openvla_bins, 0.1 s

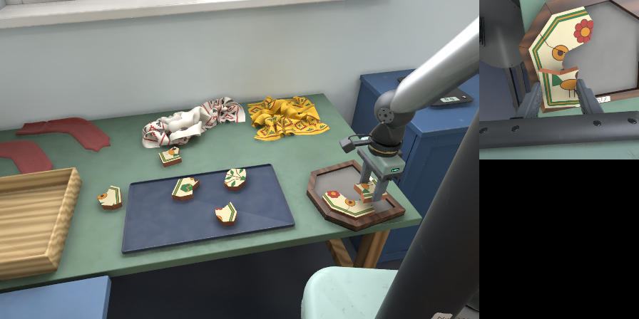R 321 71 806, 3 78 63, -22 -61 76, 49. Base. Camera 650, -3 -77 -63

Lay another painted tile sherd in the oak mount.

135 132 131 127 120 123 90 128 128 128
